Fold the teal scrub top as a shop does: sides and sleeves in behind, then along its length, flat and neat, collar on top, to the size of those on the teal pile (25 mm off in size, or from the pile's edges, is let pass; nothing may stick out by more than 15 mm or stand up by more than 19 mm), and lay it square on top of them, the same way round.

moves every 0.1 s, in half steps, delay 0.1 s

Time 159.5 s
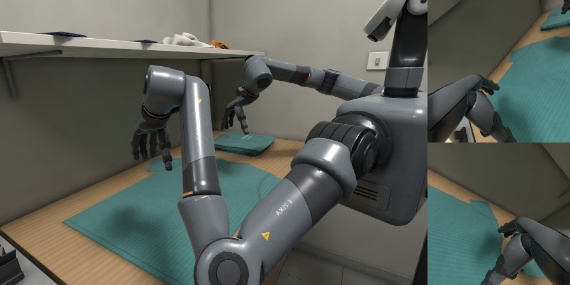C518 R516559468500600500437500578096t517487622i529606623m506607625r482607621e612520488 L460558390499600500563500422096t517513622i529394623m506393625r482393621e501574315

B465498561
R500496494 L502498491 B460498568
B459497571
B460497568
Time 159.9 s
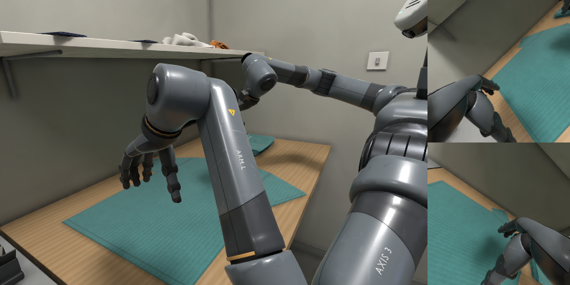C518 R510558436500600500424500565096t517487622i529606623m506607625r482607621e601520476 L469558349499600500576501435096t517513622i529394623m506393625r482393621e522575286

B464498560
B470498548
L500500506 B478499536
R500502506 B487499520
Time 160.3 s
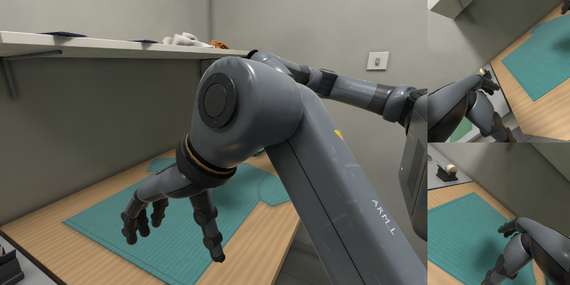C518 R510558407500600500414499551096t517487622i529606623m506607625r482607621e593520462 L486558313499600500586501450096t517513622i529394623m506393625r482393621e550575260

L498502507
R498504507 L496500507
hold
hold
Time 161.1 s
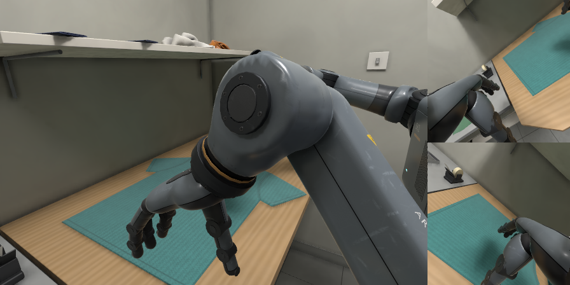C518 R511558404500600500413500549096t517487622i529606623m506607625r482607621e592520459 L488558311499600500587501451096t517513622i529394623m506393625r482393621e556575256

hold
hold
R515500511t500504501i500496501m500495500r500495500 L500502508500508500500t500496501i500504501m500505500r500505500e501494496 B500500500
R530502521t500510502i499490501m500489500r501490500 L499506519500516500500t500490502i499510501m500511500r501511500e502488491
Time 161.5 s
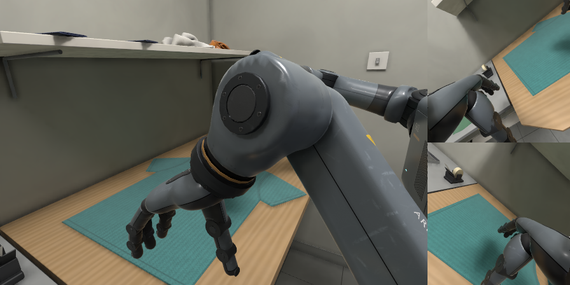C518 R511558404500600500413500549096t517487622i529606624m506607625r482607621e592520459 L488558311499600500587501451096t517513622i529394624m506393625r482393621e556575256

R540504527500502500500t500510501i499489501m500488500r501488500 L500510525500518500500t500490501i499511501m500512500r501512500e503484489
R542506526t500511501i499488500m500488500r501489500 L501510527500520500500t500488501i499512500m500512500r501512500e500488494
R542506526t500511500i499489500m500488500r501488500 L501512527500522500500t500489500i499512500m500512500r501512500
R542508528499502498500t500511500i499488500m500488500r501488500 L499514527500524500500t500489500i499512500m500512500r501512500
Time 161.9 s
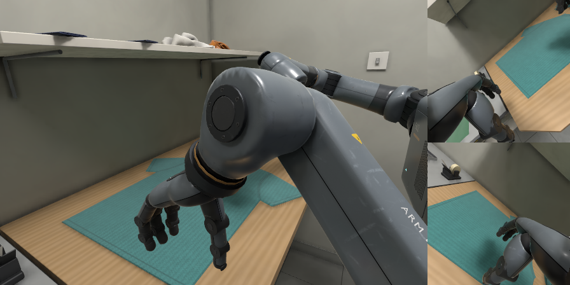C518 R520559410499600500413499550076t517500624i528591625m506592625r483593621e598521465 L488560316500600500579500439075t517500624i528409625m506408625r483408621e556572254

R543512530t500511500i499489500m500488500r501488500 L499516529502526499500t500489500i499511500m500512500r501511500
R545512532t500510500i500495500m500495500r500495500 L498518532502528499500t500491500i500505500m500505500r500505500
R547516531500502500500t500503500i500496500m500496500r500496500 L498520532500528500500t500497500i500504500m500504500r500504500
R545518532t500503500m500498500 L499520529500528500500t500497500m500502500
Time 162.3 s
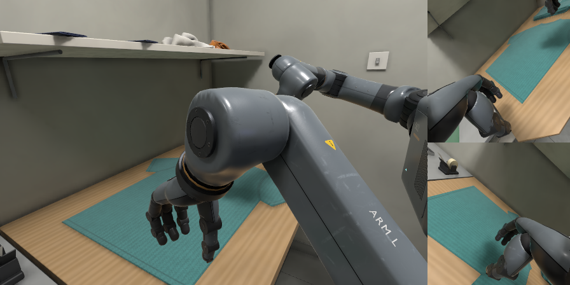C518 R529562416500600500414500551051t517513624i527580625m506581625r484581621e608521471 L488564323500600500565500424051t517487624i527420625m506419625r484419621e554572256

R545520530i500497500 L499522529502528499500i500502500
R544520528t501514498i499492499m500495499 L497524530502530499500t501486498i499508499m500505499
R544524528499502498500t500502500i500499500m500499500 L495526530500530500500t500499500i500501500m500501500
R542526528i500502500 L497528530500532500500i500498500m500499500
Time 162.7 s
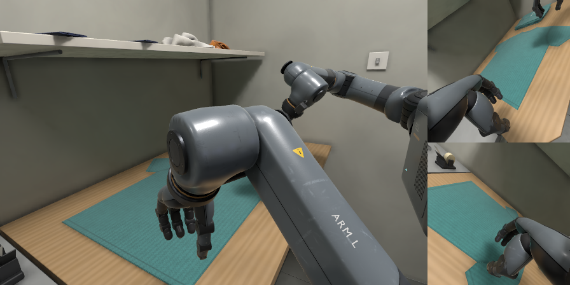C518 R539566423499600500414499551040t518520623i526575624m506577624r485579621e620522476 L487569329500600500547500411040t518480623i526425624m506423624r485421621e551573258

R542528528m500502500 L497528528501532502500
R542530526 L497530528501532502500m500499500
R539532523500502500500m500501500 L497530528500532500500
R537532521t500499500 L494532526502532499500
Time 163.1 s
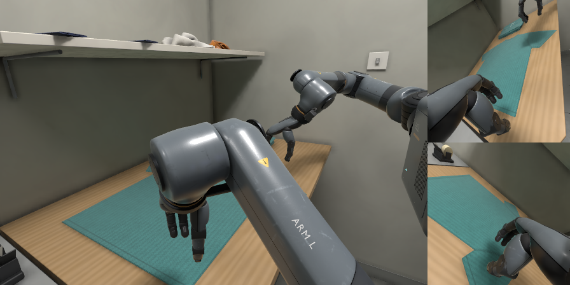C518 R548573429500600500415500552046t517516624i526578625m506578624r485579621e632523479 L486576335500600500524500403047t517485624i526422625m506422624r485421621e548573261

R533532522 L494532524502530499500
R532534521 L496532524500530500500
R529534517 L496532524500532500500
R527534516 L495532522500530500500
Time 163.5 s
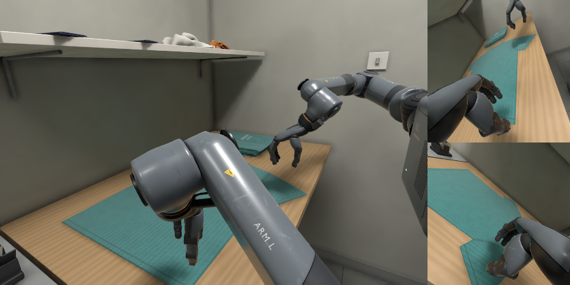C518 R555580433499600500415500553047t517515624i526578625m506579624r485579621e643524479 L485583341500600500500500400047t517485624i526422625m506422624r485421621e544574266

R524532514 L495534520500528500500
R524532514 L494534518500528500500
R521534511 L494534518500528500500
R519538510 L494534516500528500500
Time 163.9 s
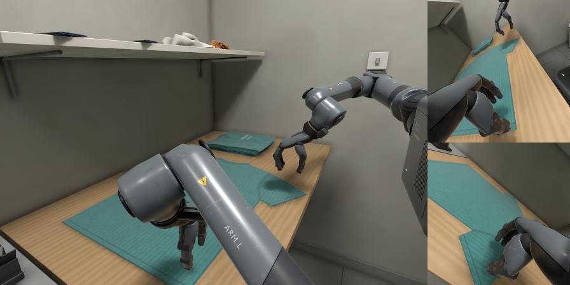C518 R561587436500600500415500553047t517515624i526578625m506579624r485579621e650524479 L484590345500600500478500402047t517485624i526422625m506422624r485421621e540575271

R517540510 L495536514500526500500
R515540509 L495536514500524500500
R514540505 L495534512500522500500
R512540505 L495532512501522502500
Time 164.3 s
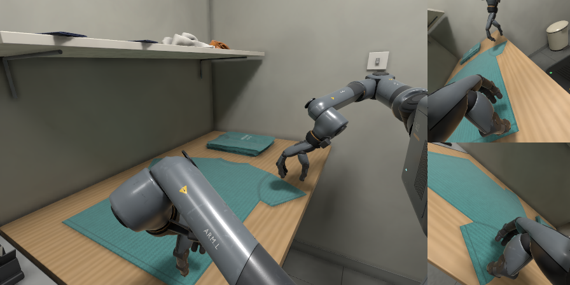C518 R564596438500600500415500553047t517515624i526578625m506579624r485579621e654525479 L483598348500600500460500409047t517485624i526422625m506422624r485421621e537576276

R509538504 L496530509502520501500
R507532502 L496526507500516500500
R504518501 L497514505500510500500
hold
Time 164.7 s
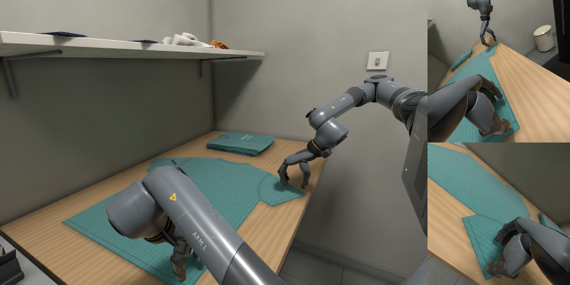C518 R566604439500600500415500553047t517515624i526578625m506579624r485579621e654528479 L482604350500600500447500415047t517485624i526422625m506422624r485421621e535577280

hold
hold
R500500500
R500502500 L500502500
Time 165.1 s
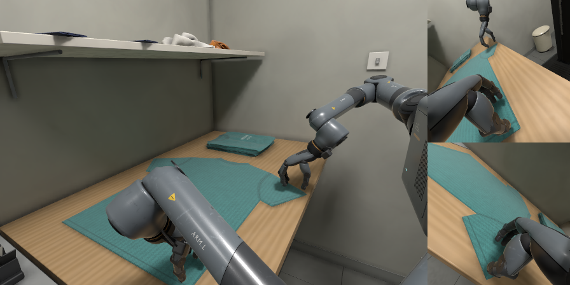C518 R566604439500600500415500553047t517515624i526578625m506579624r485579621e654528479 L482604350500600500447500415047t517485624i526422625m506422624r485421621e535577281

R500508500 L500510500
R499516502 L498516501
R499520502 L496520501
R501518502 L497518503
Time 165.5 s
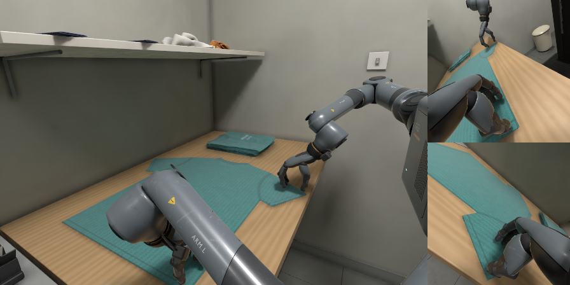C518 R566606439500600500415500553047t517515624i526578625m506579624r485579621e654529479 L481606351500600500447500415047t517485624i526422625m506422624r485421621e535577281

R501510502 L501510502
hold
L500500500
L500500500
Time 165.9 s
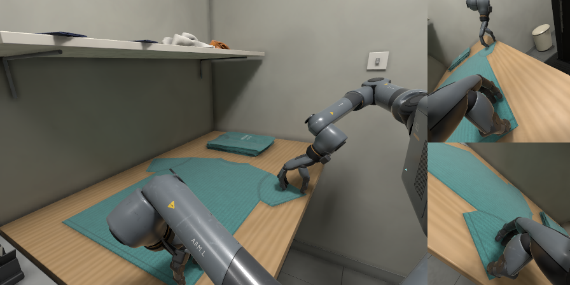C518 R566608440500600500415500553047t517515624i526578625m506579624r485579621e653530479 L481608351500600500447500415047t517485624i526422625m506422624r485421621e535578282

hold
R500504500 L500504500
R500508500 L500508500
R500508500 L500508500
hold
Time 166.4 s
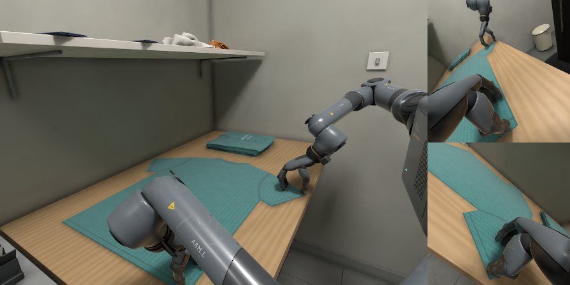C518 R566609440500600500415500553047t517515624i526578625m506579624r485579621e653531480 L481609351500600500447500415047t517485624i526422625m506422624r485421621e535578282

hold
hold
R500502500 L500504500
R500506500 L500506500
hold
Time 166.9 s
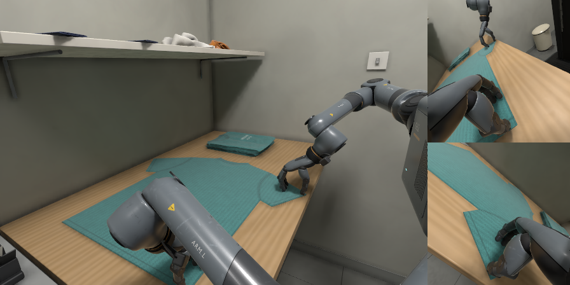C518 R566610440500600500415500553047t517515624i526578625m506579624r485579621e653531480 L481610351500600500447500415047t517485624i526422625m506422624r485421621e535578282

Lt499500499
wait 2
R498504501t500503500i500497500m500497500r500497500 L501504502t500497500i500503500m500502500r500503500
R495504503t500509500i499492500m500492500r501491500 L503504505t500492500i499508500m500508500r501508500
R493504504i499491500m500491500 L504506507t500488501i499512500m500511500r501512500
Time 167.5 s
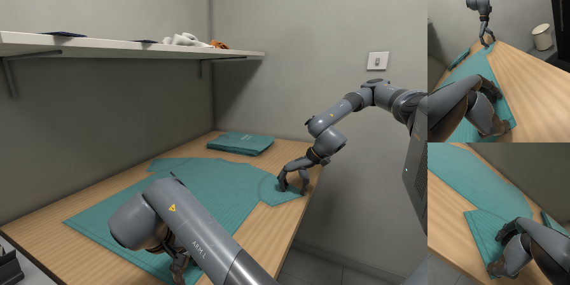C518 R566610440500600500415500553046t517515624i526578625m506578624r485579621e653531480 L481610351500600500447500415047t516485623i526422625m506422624r485422621e535579282

R493506504t501516497i499492499m500496499 L503506505t500499500i500501500m500501500r500505500
R493506504t503531491i499484496m500492498r500496500 L503506505t502484497i499508498m500503499r500504500
R493506506t505540483i498478492m500489496r500495500 L504508507t504469490i499516495m500508497r500504500
R495504505t504530486m500489497r500495500 L504506507t505459484i498523492m500513496
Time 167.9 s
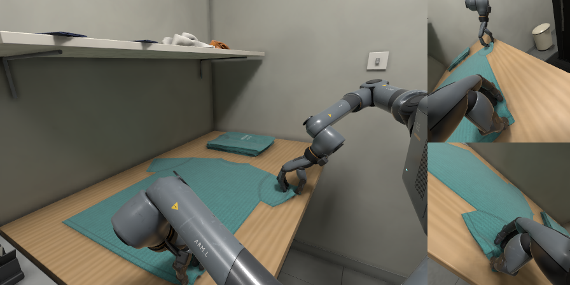C518 R564610440500600500415500553019t518533621i525567624m506570623r485570621e652532480 L482610352499600500447500415033t516478623i526430624m506429624r485431621e536579282

R497502503t502516492i499486495m500492498r501494500 L503504505t504471487m500511497r500504500
Rt502511496i499488497m500496500 Lt502483493i499513496m500507499r500505500
Rt501505499i499491499m500498501r500496500 Lt502489496i499511497m500505500
R498502501t500500501i499494499m500499501r500496500 Lt501495499i499509498m500503500r500504500
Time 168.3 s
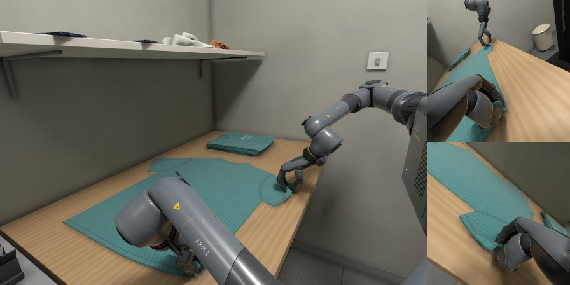C518 R563611441500600500415500553000t518546617i525561622m506561622r486563621e651532480 L483611353500600500447500415000t518455617i525440622m506438622r486436621e536579282

Rt500498502i500495500r500496500 Lt501500501i499507499m500502500r500504500
Rt499496503i500497500m500499501r500496500 Lt500503502i500505500m500502501r500504500
hold
Rt500500501i500497499m500499500r500498500 Lt500499500i500505499m500502500r500503500
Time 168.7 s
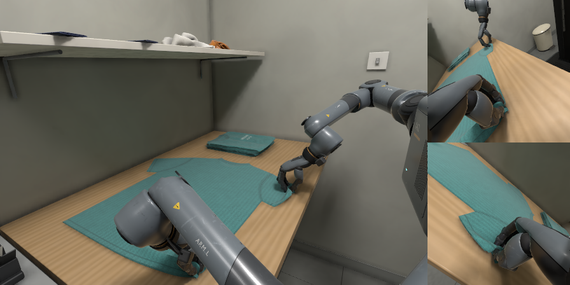C518 R563610441499600500415499553001t518542620i525559624m506560623r486559621e651532480 L483610354500600501447500415002t518458620i525441624m506439623r486441621e536579282

Rt500499501i500498500r500498500 Lt500501501i500503499r500503500
Rt500498500i500499500m500500501 Lt500503502i500502500m500501501
Rt500496501r500498500 Lt500504502i500501500m500500501
Ri500500501 Lt500504501
Rt500496501 Lr500502499
Ri500501500 Lt500503501
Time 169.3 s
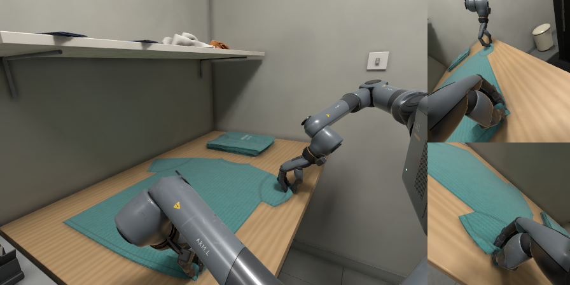C518 R563610441499600500415499553004t517539622i525558624m506559624r487555621e651532480 L483610354500600501447501415005t517463622i524442624m506440624r487444621e536579282

Ri500501500
Li500499500
Rt500500501 Lt500501500i500500501
R500504500t501511497i500494498m500497499 Lt501490497i499506498m500504499
Rt503523490i499486495m500493497 L500506500t503477490i499514494m500508497
R499504502t505534481i498480490m500489495r500499500 Lt505466482i498520490m500511495
Ri498480491 L500504500
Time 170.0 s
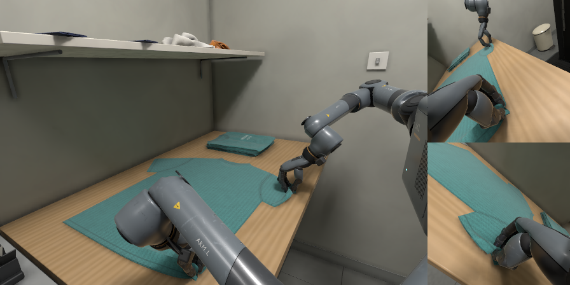C518 R563610441499600500415499553000t518541622i524557624m506558623r487555621e651532480 L483610354500600501447500415001t517460621i524444624m506442623r487446621e536579282

R497502503
Ri498479491m500491496r500499500 L501502502i498520491m500510496r500501500
Rt505531482m500490496r500499500
R498502501t505532482 Lt506470484m500511496
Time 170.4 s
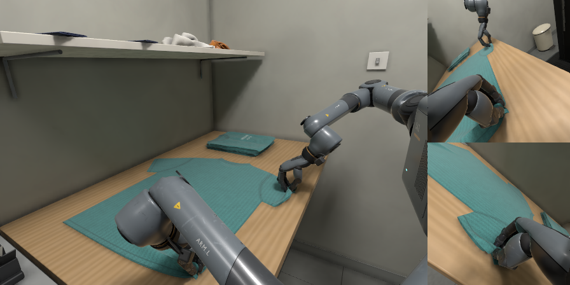C518 R563610442500600500415500553000t518542621i524557624m506557623r487554621e651532480 L483610354500600501447500415000t516458621i524444624m506443623r487446620e536579282

Ri498478490r500498500 Lt506469483i498521490r500501501
Rm500490496
Rm500489495 Li498522490m500511495r500501500
Rt505533481
Ri498477489 Lr500501500
R498500501 L500502500
R496484501 L500494500498500499500t506468482m500512495
R493466504499500498500 L499482502497500497500
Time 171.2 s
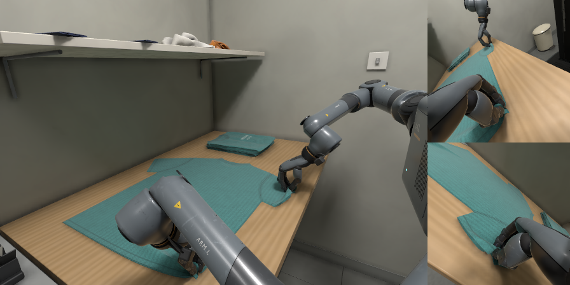C518 R562610442500600500415500553000t517542622i524557624m506556624r487552621e651532480 L483610354500600501447500415000t516458621i524444624m506443624r487448621e536579282

R491456504r500499500 L497476503497500497500
R489452507499500498500 L494474502497500497500i498523489r500501500
R484448510498500499500 L491472504497500495500
R479448514 L489472507497500495500
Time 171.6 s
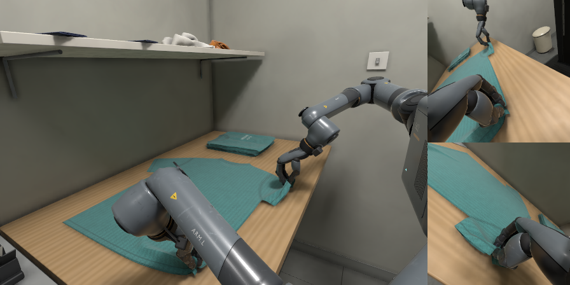C518 R561601443501600500415501553000t517542621i524557624m506556624r487551621e652529479 L483606354502600498447500415000t516458621i524444624m506443624r487449621e533577284

R472446518499500498500 L486472510497500495500
R466448521499500496500 L482472511497500495500e475470517
R461450525e480488501 L479472514497500495500e473462515
R456452528499500498500 L475474515497500495500e474466525
